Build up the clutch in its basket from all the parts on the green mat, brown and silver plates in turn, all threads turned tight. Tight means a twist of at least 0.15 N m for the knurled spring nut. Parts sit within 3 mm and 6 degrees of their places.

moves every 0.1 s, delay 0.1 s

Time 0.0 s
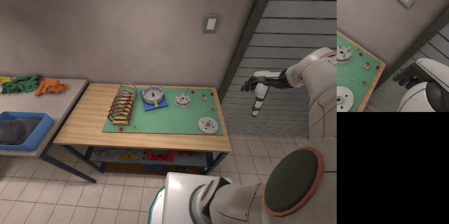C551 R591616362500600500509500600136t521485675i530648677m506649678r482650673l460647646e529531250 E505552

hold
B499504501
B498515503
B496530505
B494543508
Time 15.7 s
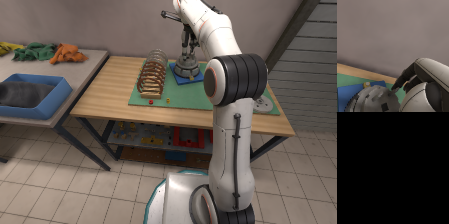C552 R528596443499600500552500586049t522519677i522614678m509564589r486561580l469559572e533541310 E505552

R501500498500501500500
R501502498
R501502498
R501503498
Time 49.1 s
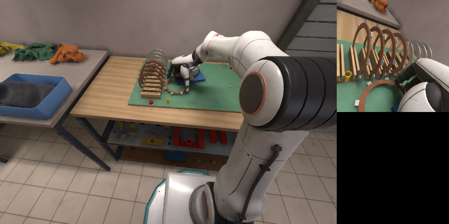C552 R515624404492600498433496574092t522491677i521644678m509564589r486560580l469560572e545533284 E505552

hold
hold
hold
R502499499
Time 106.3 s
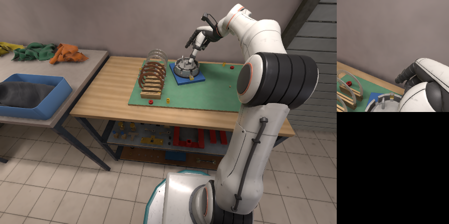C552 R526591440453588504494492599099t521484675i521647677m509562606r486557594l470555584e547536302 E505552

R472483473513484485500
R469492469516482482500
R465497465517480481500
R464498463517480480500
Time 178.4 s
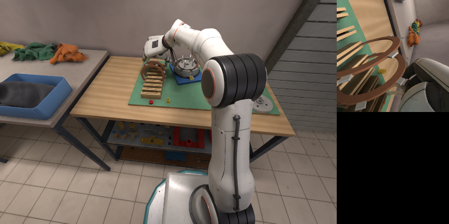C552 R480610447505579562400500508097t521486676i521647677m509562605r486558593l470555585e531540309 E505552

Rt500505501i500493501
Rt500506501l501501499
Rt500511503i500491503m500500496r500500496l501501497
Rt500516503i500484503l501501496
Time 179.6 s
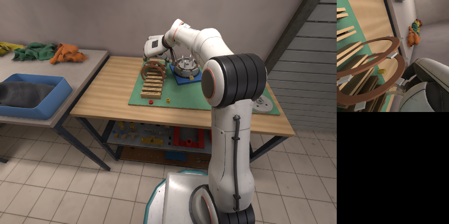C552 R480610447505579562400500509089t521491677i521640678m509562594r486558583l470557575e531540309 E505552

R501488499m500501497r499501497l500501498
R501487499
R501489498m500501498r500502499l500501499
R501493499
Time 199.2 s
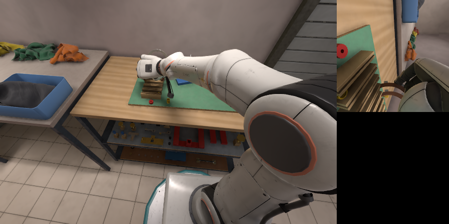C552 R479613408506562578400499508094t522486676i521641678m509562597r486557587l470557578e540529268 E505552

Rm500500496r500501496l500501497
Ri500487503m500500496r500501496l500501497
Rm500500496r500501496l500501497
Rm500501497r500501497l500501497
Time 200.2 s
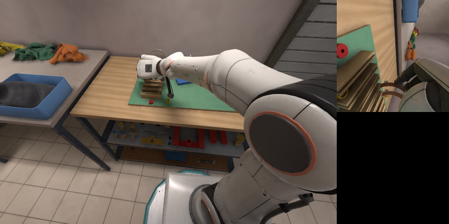C552 R479613408506562578400499508094t522487676i521641678m509564589r486560580l469559572e540529268 E505552

R503492500
R503487500
R504482500t498518504r500501499
R505478500
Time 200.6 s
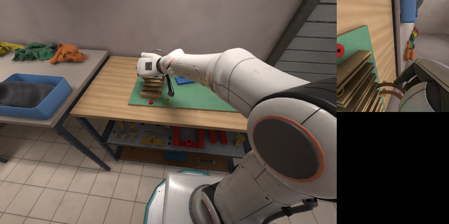C552 R480609407506562578400499508092t523488676i522640679m509564589r486560580l469559572e541529266 E505552

R512476499
R521476498
R531477496
R539477496t501504500i500497500
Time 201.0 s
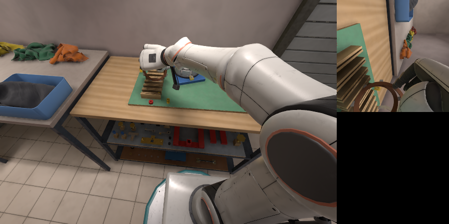C552 R488598407506562578400499508069t521505680i522626682m509564589r486561580l469559572e543529260 E505552

R543478496499501501500t501500500
R543479498498502501500t500487496i499514496m500498516r500496514l501496512
R539483501495505504500t500489497i500518496
R532487506493509508500i500516496
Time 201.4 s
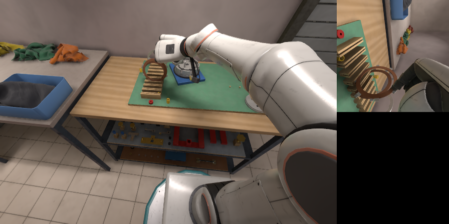C552 R506589406506565576401496511077t521497678i521629681m509561602r486557591l470555582e544529255 E505552

R524491512490513512500t500501499i500509497
R517495515488515515500i500507497
R509498510492510510500t500503500
Rt500504500i500511497
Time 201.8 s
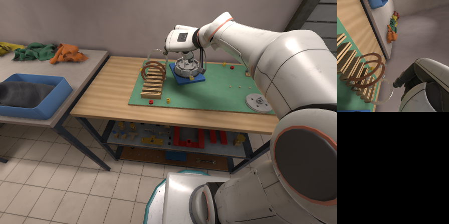C552 R514588410505576564407481530078t522498677i522632681m509562605r486557593l470555584e544529260 E505552

Rt500505500
R501499499500500500500
Rt500504500
Rt500504500
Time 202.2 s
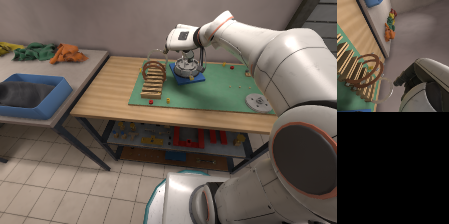C552 R514587410506577564407481531075t522503677i522637679m509562605r486557593l470555584e544529260 E505552

Rt500504500
R500498499t500486500i500504499
R500496499t500483499i500510497
R500494499t500483498i500511497
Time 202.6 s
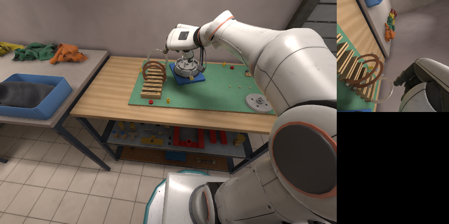C552 R514587410506576564407481531087t522493677i522640679m509562605r486557593l470555584e544529260 E505552

R500490499t500491498
R501487500
R501486500
R501489499
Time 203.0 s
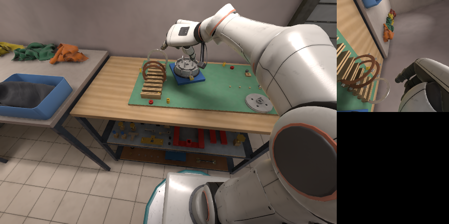C552 R514582410506576564407481531100t522484675i522648676m509562605r486557593l470555584e544529259 E505552

R500492499
R500495499
hold
R501499500
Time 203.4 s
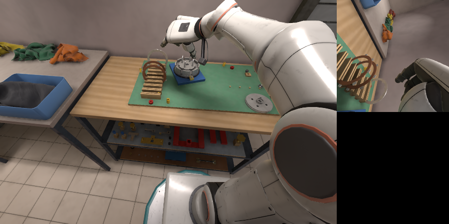C552 R514580410506576564407481531100t522484675i522648676m509562605r486557593l470555584e544529259 E505552

hold
hold
hold
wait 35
R495501497501499499500
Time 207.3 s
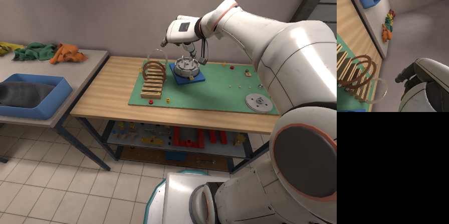C552 R514580411506576564407481531100t522484675i522648676m509562605r486557593l470555584e544529259 E505552

R489503496502498498500
R480506494503497496500
R472508492505495495500
R464511489506493493500
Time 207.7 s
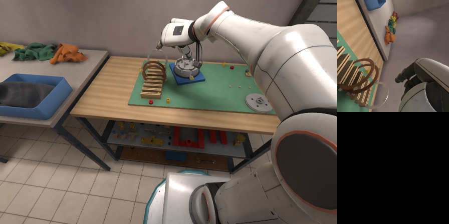C552 R505583408506573568404485525100t522484675i522648676m509562605r486557593l470555584e544529257 E505552

R460512488506493492500
R459514488506493493500
R461516488506492493500
R469518491505493494500
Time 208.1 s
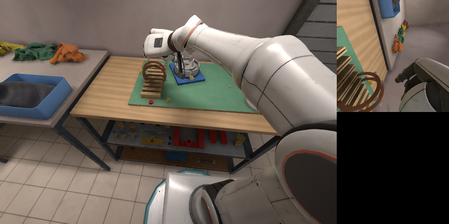C552 R487589404508565575401496514100t522484675i522648676m509562605r486557593l470555584e544529256 E505552

R476520493504495496500
R486520495502497498500
R493518497501498499500
R498512499
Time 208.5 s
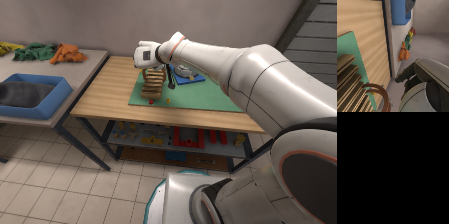C552 R480598402507562578400500509100t522484675i522648676m509562605r486557593l470555584e544529258 E505552

R500507499
R501502499500500501500
hold
hold
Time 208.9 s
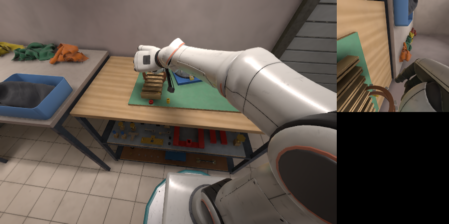C552 R480600402507562578400500509100t522484675i522648676m509562605r486557593l470555584e543529258 E505552

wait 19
R502502500
R503505500
R504509501
R504511502
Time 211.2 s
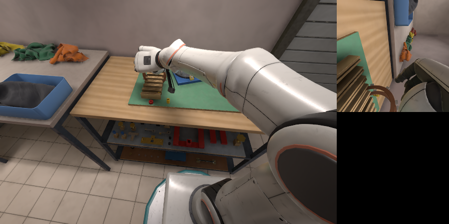C552 R480601402506562578400499509100t522484675i522648676m509562605r486557593l470555584e543529259 E505552

R505515503500499500500
R505517504
R504516507
R502514508
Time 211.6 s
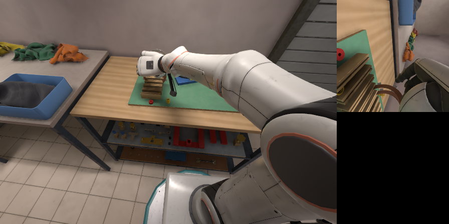C552 R482608404506562578400500508100t522484675i522648676m509562605r486557593l470555584e542529263 E505552

R501510507
R501507505
R501504503
R501501502
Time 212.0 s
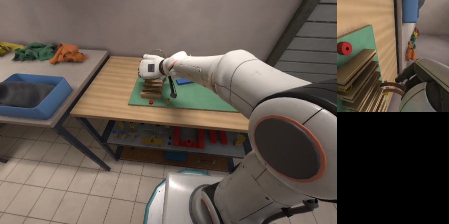C552 R482613407506562578400500508100t522484675i522648676m509562605r486557593l470555584e541529267 E505552

R501500500
hold
hold
hold
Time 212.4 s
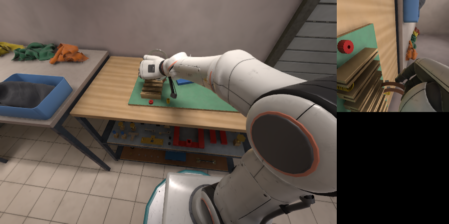C552 R482613408506562578400500508100t522484675i522648676m509562605r486557593l470555584e541529267 E505552

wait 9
Rt500511502i500489502
hold
Rt500506501i500495501
Rt500508502i500492502m500500499r500500499
Rt500515503i500485504m500500496r500501496l501501497
Rt500520504i500480504m500500495r500500496l501501496
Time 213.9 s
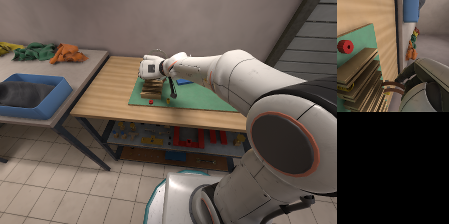C552 R482613408506562578400500508093t522489676i522644677m509562605r486557593l470555584e541529267 E505552

Rm500500495r500500496l501501496
Rm500500495r500500496l501501496
Rm500500496r500501496
Rm500500496r500501496l500501497
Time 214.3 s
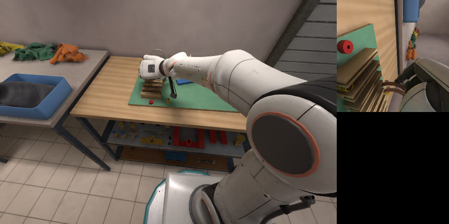C552 R482613408506562578400500508092t521489676i521642678m509562597r486557587l470557578e541529267 E505552

Rm500500496r500501496l500501497
Rm500500496r500501496l500501497
Rm500500496r500501496l500501497
R501498500
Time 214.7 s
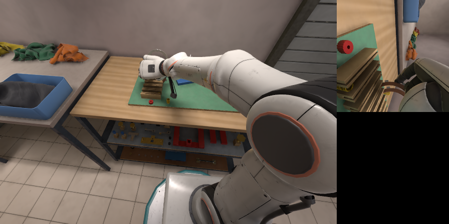C552 R482613408506562578400500508092t521489676i521642678m509562592r486558582l470558575e541529267 E505552

R501497500m500502498r499502498l500501498
R501495500
R501492499
R501491499
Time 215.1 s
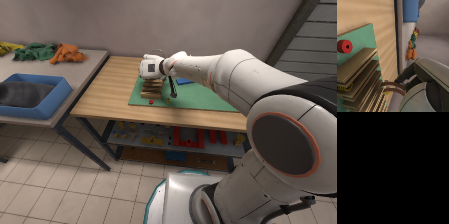C552 R482612408506562578400500508092t521489676i521642678m509564590r486560580l469559572e541529266 E505552

R501491499
R500490499
R500490499
R501492499
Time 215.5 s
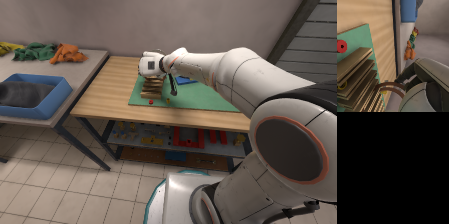C552 R482608408506562578400500508093t521489676i521642678m509564590r486560580l469559572e541529265 E505552

R501494500
R501495500
hold
hold
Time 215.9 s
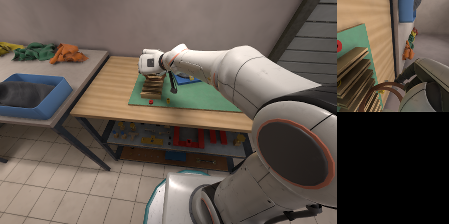C552 R482606408506562578400500508093t521489676i521642678m509564590r486560580l469559572e542529265 E505552

hold
R501497499
R501494499
R501489499
R503486499
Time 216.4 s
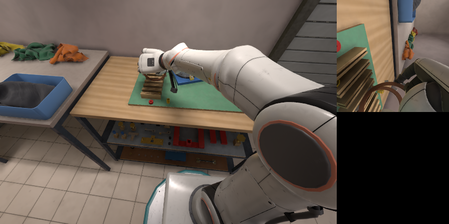C552 R482605408506562578400500508093t521489676i521642678m509564590r486560580l469559572e542529264 E505552

R509482499
R516481498
R525480497
R532480497
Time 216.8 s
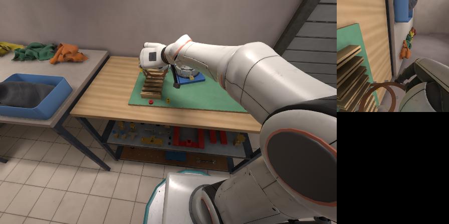C552 R487597407506562578400499508093t521489676i521642678m509564590r486560580l469559572e543529259 E505552

R537480497
R538482498499502501500
R535485501496504504500
R530488505494507507500
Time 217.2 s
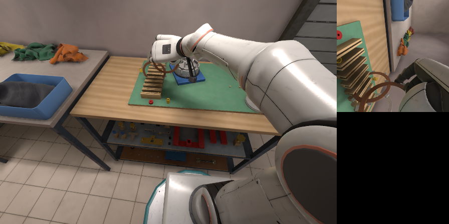C552 R503589406505563578400498509093t521489676i521642678m509564590r486560580l469559572e544529255 E505552

R523493509491511510500
R517495513489514513500
R514497515488515515500
R512497516487516517500
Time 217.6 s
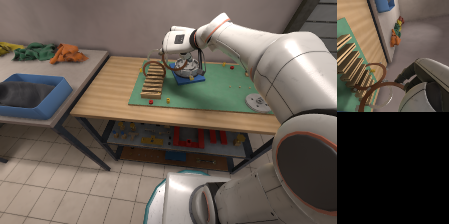C552 R511587409506573568404485524093t521489676i521642678m509564590r486560580l469559572e544529259 E505552

R512498517487516517500
R512499517487516517500
R513499516487516517500
R513498516488516517500
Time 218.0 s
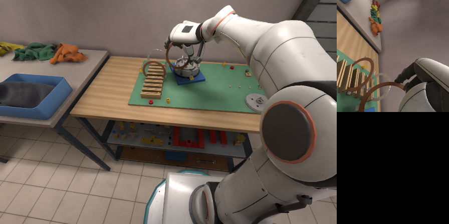C552 R517587417498588548422469554093t521489676i521642678m509564590r486560580l469559572e545530270 E505552

R513499516488516516500
R513501516488517516500
R513503515488516517500
R514504515488516517500
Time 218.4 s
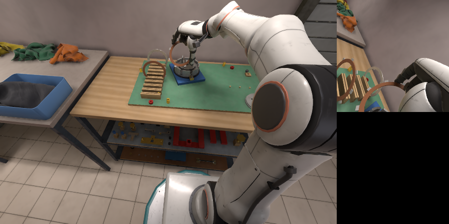C552 R521588423484593532447465577093t521489676i521642678m509564590r486560580l469559572e546531278 E505552

R514507515487516516500
R513508515487516516500
R514510515488516517500
R514510515488516517500
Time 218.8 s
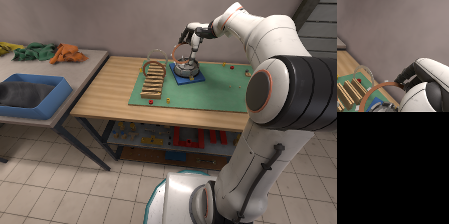C552 R527592430466592518476473593093t521489676i521642678m509564590r486560580l469559572e549534287 E505552

R513510514487516516500
R513510514488516516500
R512512512490514514500
R510513509492511511500
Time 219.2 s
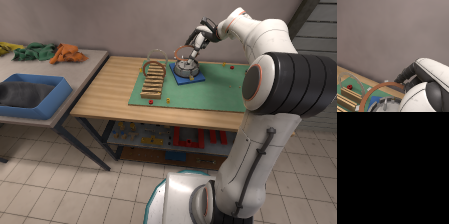C552 R528593440446584511505490599093t521489676i521642678m509564590r486560580l469559572e548535299 E505552

R506512506494508508500
R503512503496505505500
R501509501
R501505500
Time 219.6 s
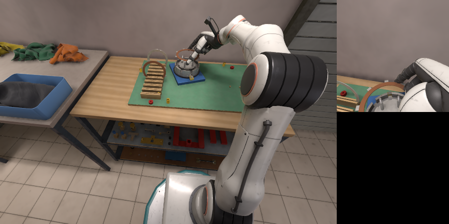C552 R529598443439578510515499599093t521489676i521642678m509564590r486560580l469559572e549536302 E505552

R501502499
hold
hold
hold
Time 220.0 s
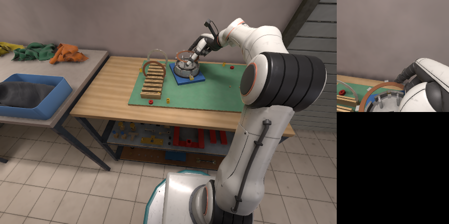C552 R530600443439578510515499599093t521489676i521642678m509564590r486560580l469559572e549536302 E505552

R500500499
R501502499
R502506499501500500500
R503510499
R502513499
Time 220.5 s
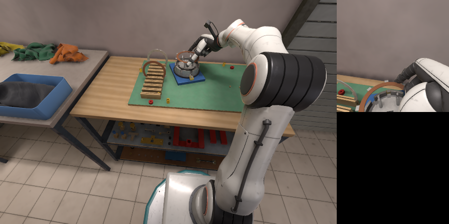C552 R530602443439578511515499599093t521489676i521642678m509564590r486560580l469559572e549536302 E505552

R501513500
R501511499
R501508499
R501504499
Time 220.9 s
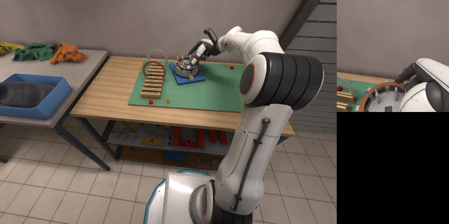C552 R531608443439578511515499599093t521489676i521642678m509564590r486560580l469559572e549537304 E505552

R500501499
R500500499
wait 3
Rt500510502i500491502
Rt499500500i500499500
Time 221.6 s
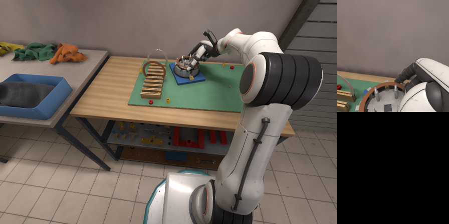C552 R531609443439578510515499599093t522489676i521642678m509564590r486560580l469559572e550537304 E505552

Rt500499500i500501500
Rt500498500i500501500
Rt500499500i500501500
Rt500498500i500501500
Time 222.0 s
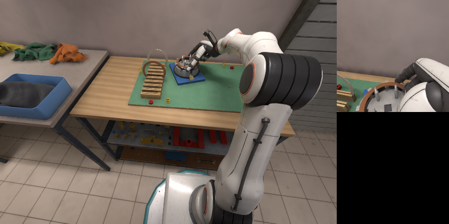C552 R531609443439578510515499599097t522486676i521645677m509564590r486560580l469559572e549537304 E505552

Rt499496499i500504499m500499506r500500504l501498504
Rm500498510r500498505l500498504
Rt499498499m500498511r501496506l501497508
Rt500501500m500500508r500498507l500499505
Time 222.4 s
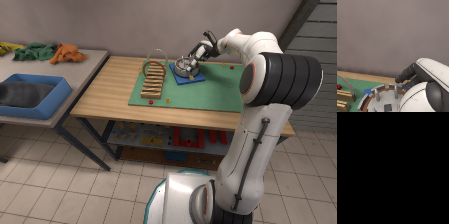C552 R531609443439578511515499599100t521483675i521648676m509562596r486559583l469558575e550537304 E505552

Rm500500505r500500506l500500504
Rm500500503r500501505l501500502
Rr500500503l501500502
Rr500500503l501500502
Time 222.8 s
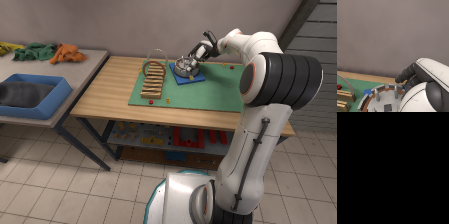C552 R531609443439578511515499599099t521484675i521648676m509562604r486557591l469556581e549537304 E505552

Rl500500502
hold
Rl501499501
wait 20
R500495499
R500490499
R500483499
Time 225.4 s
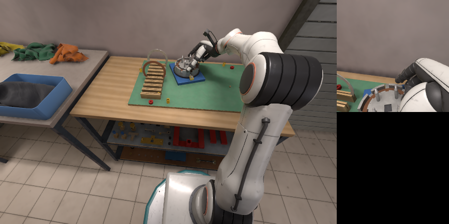C552 R531608443439578511515499599099t521484675i521648676m509562605r486557594l470555584e549537303 E505552

R499477499501499499500
R497470499502498497500
R494467500503496495500
R488468501505492492500
